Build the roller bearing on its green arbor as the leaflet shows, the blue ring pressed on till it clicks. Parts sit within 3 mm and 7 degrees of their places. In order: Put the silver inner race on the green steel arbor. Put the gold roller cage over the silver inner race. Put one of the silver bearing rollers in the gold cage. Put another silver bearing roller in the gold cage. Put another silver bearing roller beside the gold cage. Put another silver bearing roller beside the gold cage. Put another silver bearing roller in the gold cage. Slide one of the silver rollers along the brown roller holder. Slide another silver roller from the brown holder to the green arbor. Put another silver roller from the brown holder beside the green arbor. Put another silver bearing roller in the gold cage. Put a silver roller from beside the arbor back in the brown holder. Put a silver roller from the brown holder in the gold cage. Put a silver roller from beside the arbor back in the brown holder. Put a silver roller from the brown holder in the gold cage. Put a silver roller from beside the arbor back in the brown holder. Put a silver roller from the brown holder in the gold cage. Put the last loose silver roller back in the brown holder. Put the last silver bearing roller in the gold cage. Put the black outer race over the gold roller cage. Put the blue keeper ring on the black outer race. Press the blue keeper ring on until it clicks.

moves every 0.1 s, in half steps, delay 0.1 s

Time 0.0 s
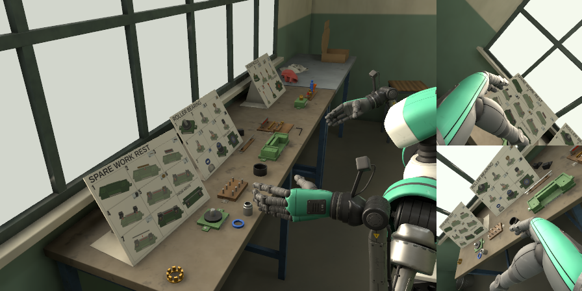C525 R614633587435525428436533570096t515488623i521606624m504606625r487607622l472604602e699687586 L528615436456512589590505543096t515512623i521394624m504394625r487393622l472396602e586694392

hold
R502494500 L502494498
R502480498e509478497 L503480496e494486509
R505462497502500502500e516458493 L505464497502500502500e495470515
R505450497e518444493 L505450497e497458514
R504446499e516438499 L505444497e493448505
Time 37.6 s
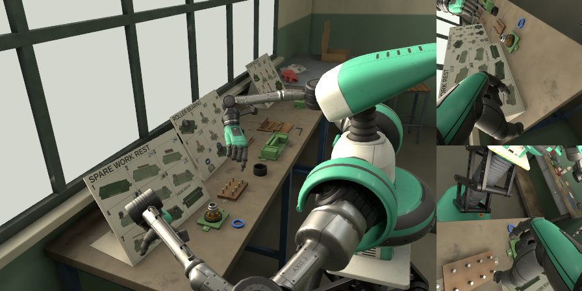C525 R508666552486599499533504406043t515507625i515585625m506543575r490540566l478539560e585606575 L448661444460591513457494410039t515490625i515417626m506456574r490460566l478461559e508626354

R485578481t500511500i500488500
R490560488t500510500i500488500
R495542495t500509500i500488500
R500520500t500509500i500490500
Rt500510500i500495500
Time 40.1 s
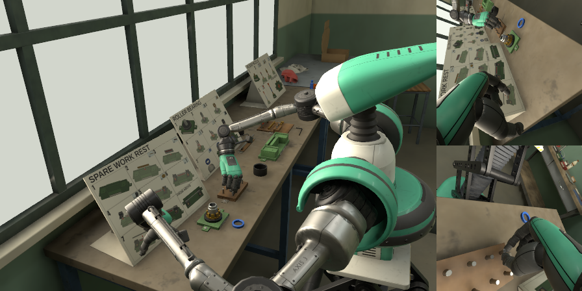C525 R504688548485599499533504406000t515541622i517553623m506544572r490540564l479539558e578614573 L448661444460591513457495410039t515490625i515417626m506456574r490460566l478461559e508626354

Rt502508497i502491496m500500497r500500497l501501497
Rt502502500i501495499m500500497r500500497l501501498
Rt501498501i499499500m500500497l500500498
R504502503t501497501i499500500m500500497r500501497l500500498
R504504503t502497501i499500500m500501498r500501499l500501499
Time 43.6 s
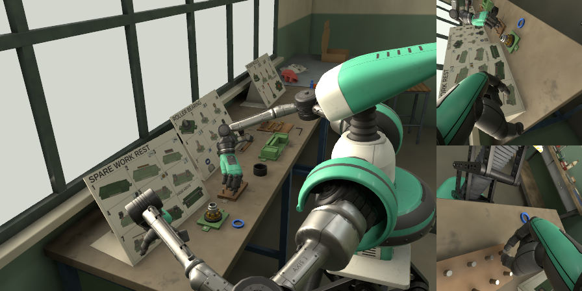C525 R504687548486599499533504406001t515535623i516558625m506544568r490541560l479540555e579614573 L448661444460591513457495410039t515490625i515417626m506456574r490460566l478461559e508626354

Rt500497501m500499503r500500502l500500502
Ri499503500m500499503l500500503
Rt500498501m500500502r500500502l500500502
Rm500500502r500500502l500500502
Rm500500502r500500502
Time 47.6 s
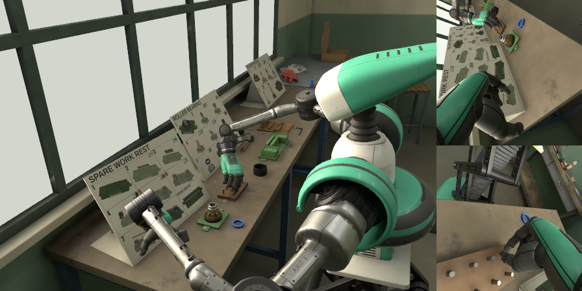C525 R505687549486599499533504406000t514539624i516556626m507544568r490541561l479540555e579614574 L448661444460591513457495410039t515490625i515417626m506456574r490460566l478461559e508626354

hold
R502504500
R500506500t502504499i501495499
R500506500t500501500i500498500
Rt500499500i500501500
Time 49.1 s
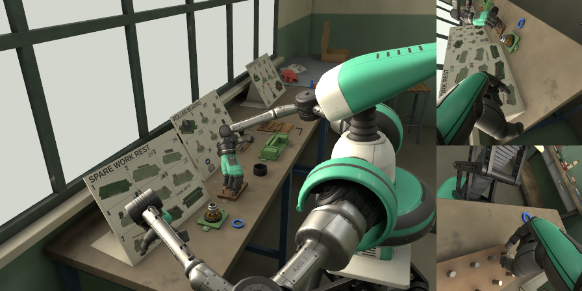C525 R505688549486599499533504406007t514532624i515562625m507544572r490541564l478540558e579614574 L448661444460591513457495410039t515490625i515417626m506456574r490460566l478461559e508626354

Rr500499501l500499501
Rr500499501
Rm500499501
Rl501500501
hold
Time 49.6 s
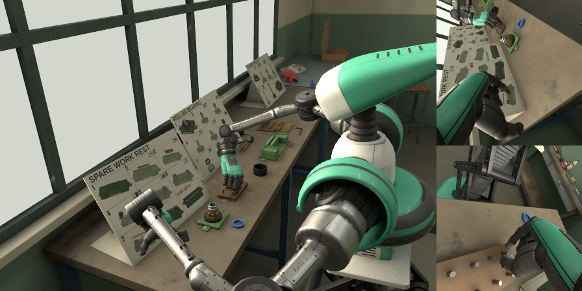C525 R505688549486599499533504406007t514531625i515563625m506543574r490540566l478539559e579614574 L448661444460591513457495410039t515490625i515417626m506456574r490460566l478461559e508626354

R498498500
R494498497
hold
hold
R500500500
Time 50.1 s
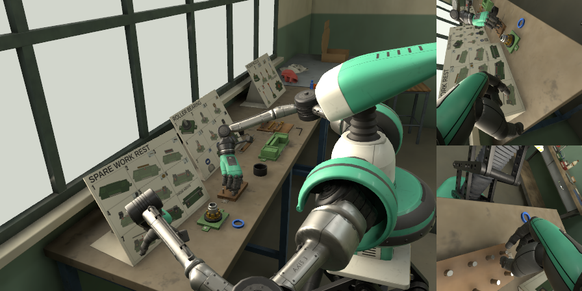C525 R504688548486599499533504406007t514531625i515563625m506543574r490540566l479539560e578614573 L448661444460591513457495410039t515490625i515417626m506456574r490460566l478461559e508626354

hold
hold
R500500500
hold
hold
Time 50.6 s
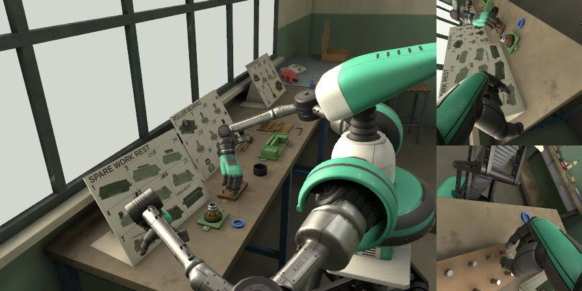C525 R504688548486599499533504406007t514531625i515563625m506543574r490540566l479539560e578614573 L448661444460591513457495410039t515490625i515417626m506456574r490460566l478461559e508626354

R500500500
hold
hold
Rt501506500i501496500
hold
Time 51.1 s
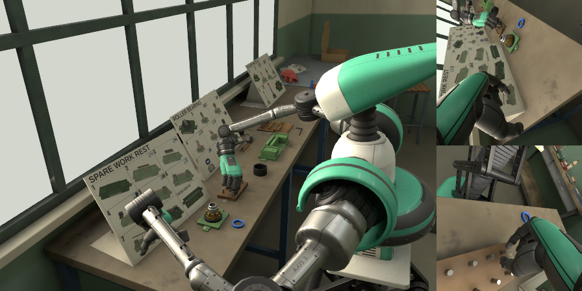C525 R504688548486599499533504406005t515533625i515562625m506543574r490540566l479539560e578614573 L448661444460591513457495410039t515490625i515417626m506456574r490460566l478461559e508626354

Rt500505500i500496500
Rt500505500i500496500
Rt500505500i500496500
Rt500502500
Rt501504498i501496498m500500499r500500499l500500499
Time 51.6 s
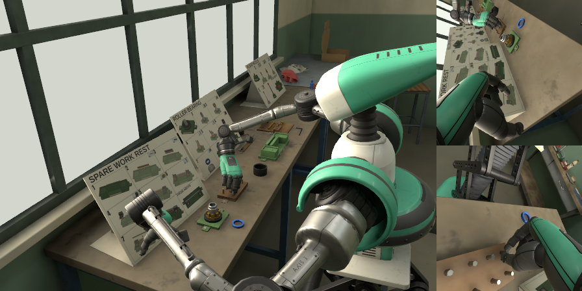C525 R504688548486599499533504406000t515539625i516558626m506543574r490540566l479539560e578614573 L448661444460591513457495410039t515490625i515417626m506456574r490460566l478461559e508626354

Rm500500497r500500497l500500497
Rt501507498i501494499
Rm500500497r500500497l500500497
Rt500506499m500500497r500501498
hold
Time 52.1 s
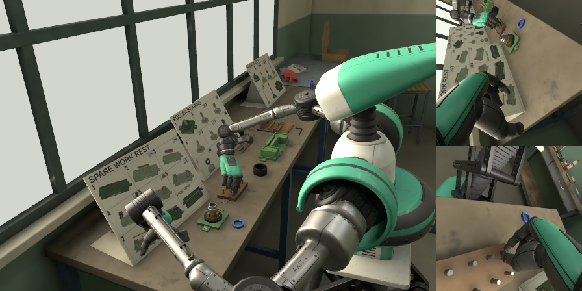C525 R504688548486599499533504406000t515539625i516557626m506543571r490540562l479540556e578614573 L448661444460591513457495410039t515490625i515417626m506456574r490460566l478461559e508626354

hold
hold
hold
R500498500
R502494500
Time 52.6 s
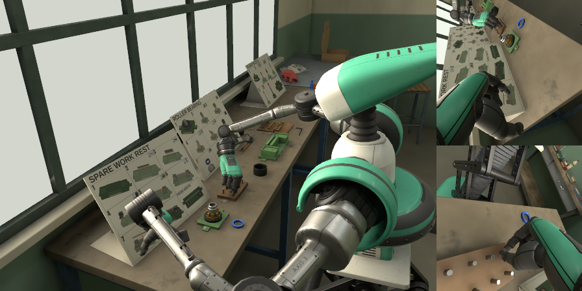C525 R504688548486599499533504406000t514541624i516555626m506543569r490541561l479540556e578614573 L448661444460591513457495410039t515490625i515417626m506456574r490460566l478461559e508626354

R502492500
Rt502504499i500495498m500500499r500500499l500501499
hold
R502498502
hold
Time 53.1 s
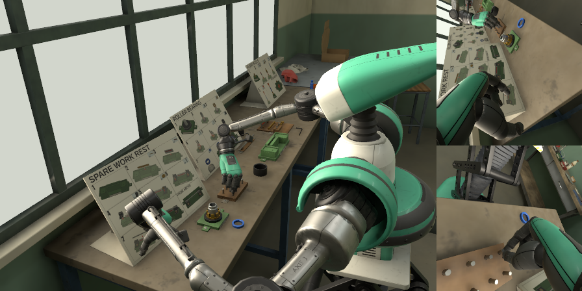C525 R504687548486599499533504406000t514543624i516553625m506543568r490541561l478540555e578614573 L448661444460591513457495410039t515490625i515417626m506456574r490460566l478461559e508626354

hold
Rt501502499i500498499
Rt501496500i500502500m500500502r500500502l500500502
Rt501490500i499507500m500501504r500499505
Rt501488501i499508500m500501504
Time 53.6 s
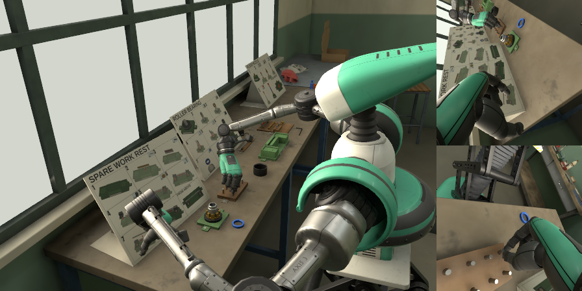C525 R504687548486599499533504406000t515539624i516556625m506544570r491540563l478540556e578614573 L448661444460591513457495410039t515490625i515417626m506456574r490460566l478461559e508626354

Ri499507500m500500502l500500502
Rm500500502
Rt500499500i500501500l501499502
Rm500499501
Rl500499501
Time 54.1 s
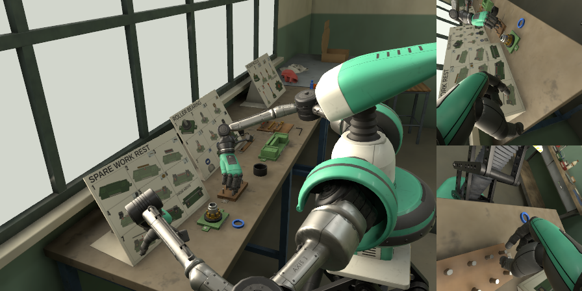C525 R504687549486599499533504406007t515532624i516562625m506544574r490540566l479540559e579614573 L448661444460591513457495410039t515490625i515417626m506456574r490460566l478461559e508626354

hold
hold
hold
R502504498
R502508498
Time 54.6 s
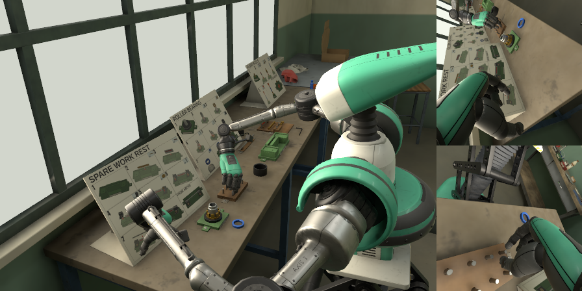C525 R504687548486599499533504406006t515532624i516562625m506543574r490540566l478539559e579614573 L448661444460591513457495410039t515490625i515417626m506456574r490460566l478461559e508626354

hold
R500502500
hold
hold
hold
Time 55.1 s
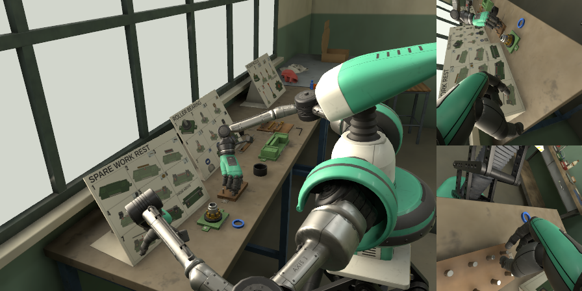C525 R504688548486599499533504406006t515532624i516562625m506543574r490540566l478539559e579615573 L448661444460591513457495410039t515490625i515417626m506456574r490460566l478461559e508626354

Rt500505500i500497500
hold
Rt500505500i500497500
Rt500504500i500497500
Rt500504500i500497500
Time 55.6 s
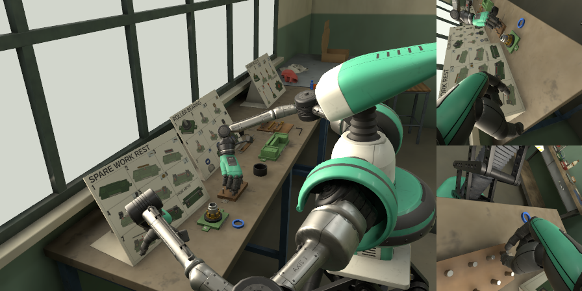C525 R504688548486599499533504406000t515537624i516558625m506543574r490540566l478539559e579615573 L448661444460591513457495410039t515490625i515417626m506456574r490460566l478461559e508626354

Rt500504500i500496500
Rt500502499i500499499
Rt500504498i500497498m500500498r500501498l501500498
Rt501505498i501495498m500500497
Ri501495499m500500497r500500497l501500497
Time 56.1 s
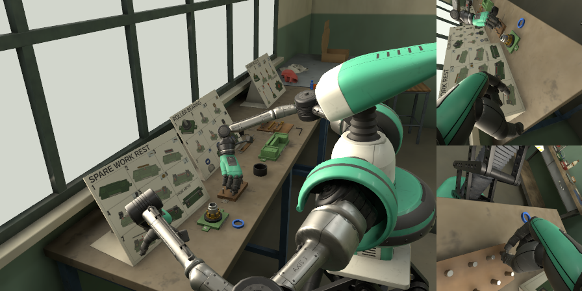C525 R504688548486599499533504406000t515539624i516557625m506543573r490540564l479539558e579615573 L448661444460591513457495410039t515490625i515417626m506456574r490460566l478461559e508626354

Rm500500497r499500497
hold
Rt500505499m500500498l500501499
hold
R500498500
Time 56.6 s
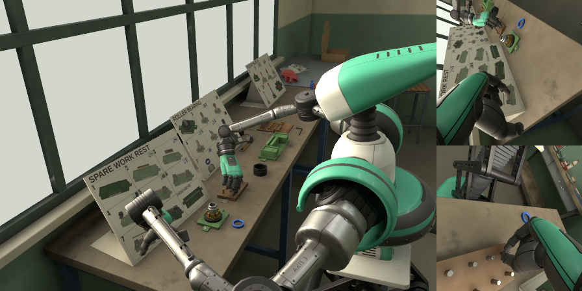C525 R504688548486599499533504406000t515539624i516557625m506544569r490540561l479540555e579615573 L448661444460591513457495410039t515490625i515417626m506456574r490460566l478461559e508626354

R500496500
R500494500
R500494500
R500494500
hold
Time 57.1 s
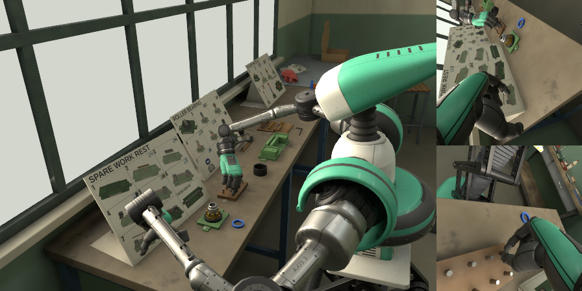C525 R504687548486599499533504406000t515539624i516557625m506544569r490540561l479540555e579614573 L448661444460591513457495410039t515490625i515417626m506456574r490460566l478461559e508626354

hold
hold
R500490500
R500478500
R499454496e506476501
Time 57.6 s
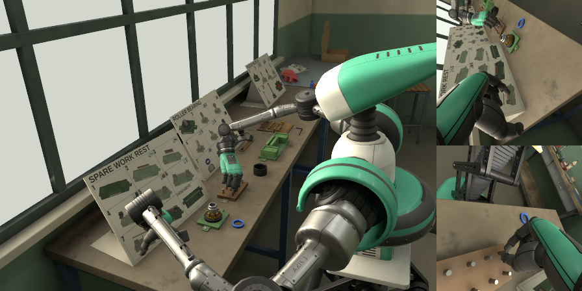C525 R504685548486599499533504406000t515539624i516557625m506544569r490540561l479540555e579614573 L448661444460591513457495410039t515490625i515417626m506456574r490460566l478461559e508626354

R492438488498500500500e498472500
R469444458496500499500e472480489
R445464425496498497500e442494473
R426470405496498497500e422492457
R424478403494500497500e420498451
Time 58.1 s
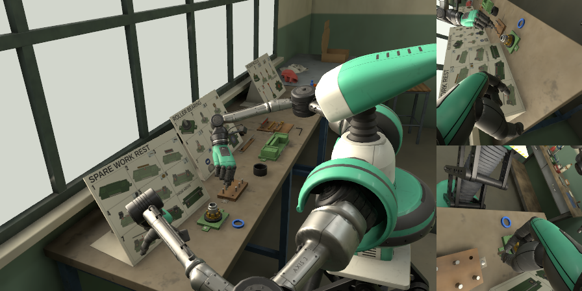C525 R494673535487599496534501406000t515539624i516557625m506544569r490540561l479540555e569609568 L448660444460591513457494410039t515490625i515417626m506456574r490460566l478461559e508626354

R426482403494500499500e421502445
R431488408494500499500e429508442
R450502430e446508452
R471524456498500502500
R491536480498500502500t502505499r500501499
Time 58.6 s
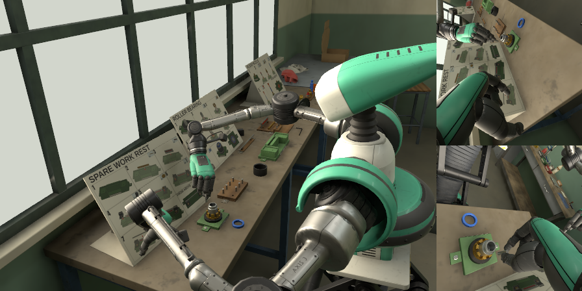C525 R480671515489599492534497406000t515539624i516557625m506544569r490540561l479540555e554610557 L448661444460591513457495410039t515490625i515417626m506456574r490460566l478461559e508626354

R503536496
R506522503
hold
hold
hold
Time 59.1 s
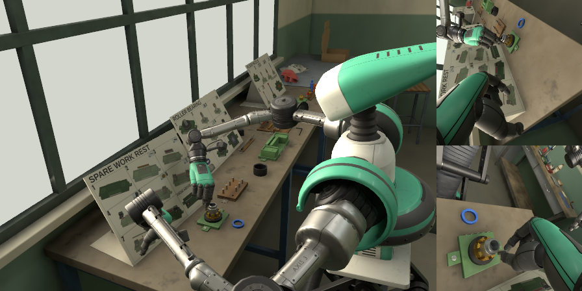C525 R480677514488599491534496406000t516539625i516557625m506544569r490541561l479540555e553614555 L448661444460591513457495410039t515490625i515417626m506456574r490460566l478461559e508626354

R504502499508500499500
R509504497516500499500
R507506495
R505506497
R502508500
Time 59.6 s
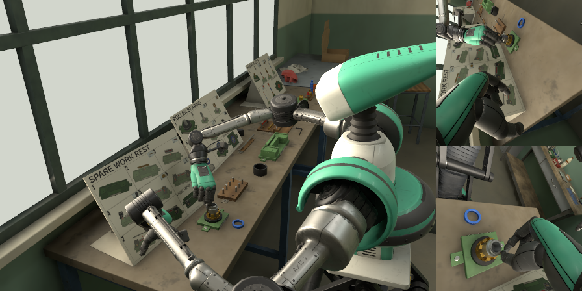C525 R481678513489599499534503406000t516539625i516557625m506544569r490541561l479540555e553612555 L448661444460591513457495410039t515490625i515417626m506456574r490460566l478461559e508626354

R500508502
R498508500
R498506500
R500502500502500500500
hold
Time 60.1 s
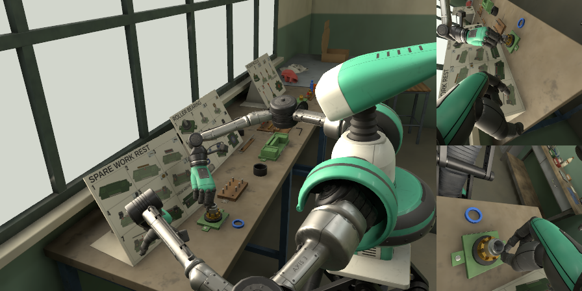C525 R481680513489599499534503406000t516539625i516557625m506544569r490541561l479540555e552613555 L448661444460591513457495410039t515490625i515417626m506456574r490460566l478461559e508626354

hold
R500500500
Rt500504499i500497500
Rt500501500i500499500
R500496500t500499500i500500499
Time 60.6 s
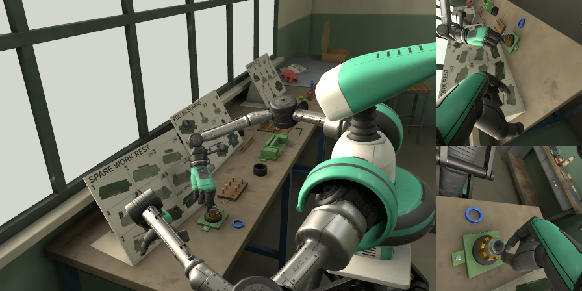C525 R481680513489599499534503406000t516539625i516558626m506543569r490541561l479540555e552613555 L448661444460591513457495410039t515490625i515417626m506456574r490460566l478461559e508626354

Rt500498500i500501499
R500494500t500498500i500502500
Rt500498500i500503500
R502492500t500495499i499504500m500500501r500500501l500500501e498488500
R502480500i499502500m500500502r500500502l500500502
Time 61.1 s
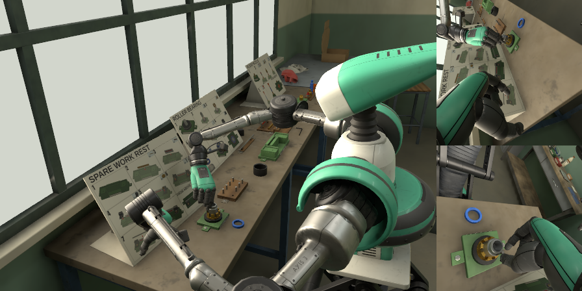C525 R481679513489599499534503406002t516535625i516561625m506543569r490541561l479540555e552612555 L448661444460591513457495410039t515490625i515417626m506456574r490460566l478461559e508626354

R505468507500504500500m500499503r500499503
R523478533500518500500t500497500i500501500m500499503r500499503l500500502
R542496560500532500500m500500502r500499503
R554510581500544502500m500501502r500500502e589488569
R561516590500548502500l500499501
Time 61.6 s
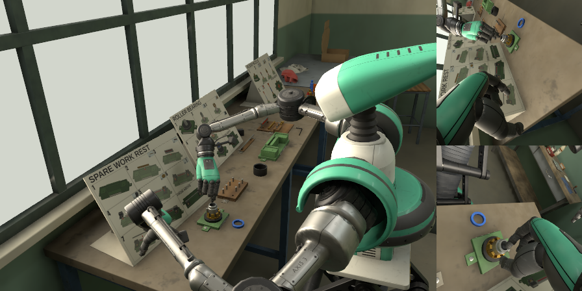C525 R488676524488599502514504401007t516531624i516562625m506543573r490540565l478540558e565608566 L448661444460591514457495410039t515490625i515417626m506456574r490460566l478461559e508626354

R563518591500550502500r500500501
R561518588500550502500m500500501
R557518588500550502500l501500501e601502535
R556520585500548500500e597500524
R544522569500538500500e575502514
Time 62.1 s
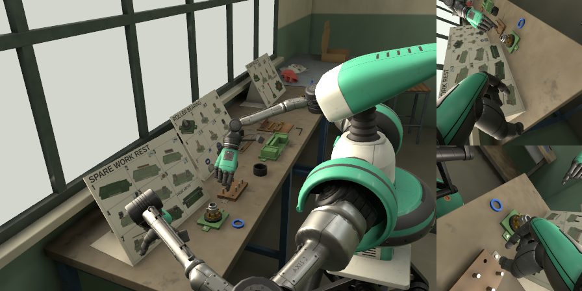C525 R503681549488599507469503405008t516530624i516562625m507543574r490540566l479539560e593609577 L448661444460591514457495410039t515490625i515417626m506456574r490460566l478461559e508626354

R532524548500526500500
R516530523500514500500
R505530507t500502500i500499500
R500520502t500503499i500498499r500500499l500500499
Rt500504499i500497499m500500497r500500497l500500498
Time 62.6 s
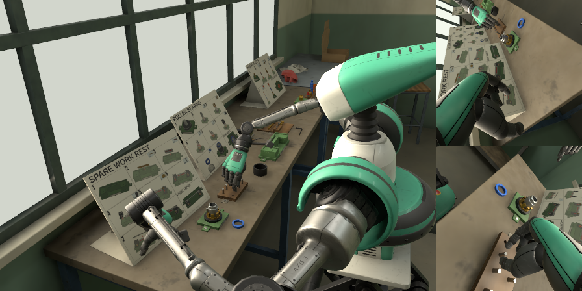C525 R508687555489599508457503410007t516531624i516562625m507543574r490540566l479539560e599611578 L448661444460591513457495410039t515490625i515417626m506456574r490460566l478461559e508626354

Rt499499500i499501500m499500500r500501500l500499500
Rt500502500i500499500m500500499r500500499l501500500
Rm500500498r500501498l500500498
Rm500500497r500500497l500500498
Ri500499500m500500497r500500497l500500498
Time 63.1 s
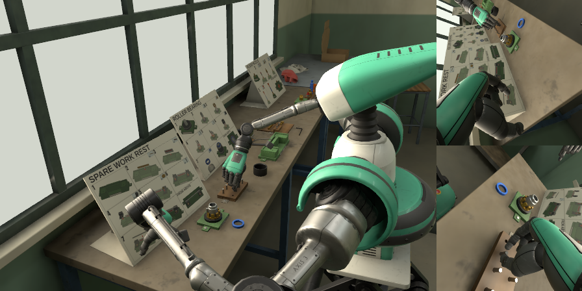C525 R508688556489599509457503410002t516535624i516560624m506543572r490541563l479539557e599611578 L448660444460591513457495410039t515490625i515417626m506456574r490460566l478461559e508626354

Rt499498501i499503501m500500503r500500503l500500503
Rt500502500i500499500m500500502r500500502l500500502
Rt500499501i500501501m500500503r500500503l500500502
Rt500503499i500498499m500500501r500500501
Rt500498500i500500501m500500502r500500501
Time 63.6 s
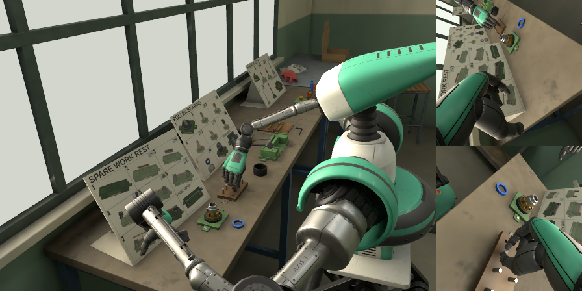C525 R508688556489599509457503410002t515535624i516560625m506543573r490540565l478539559e599611578 L448661444460591513457495410039t515490625i515417626m506456574r490460566l478461559e508626354

hold
hold
hold
hold
R502498502
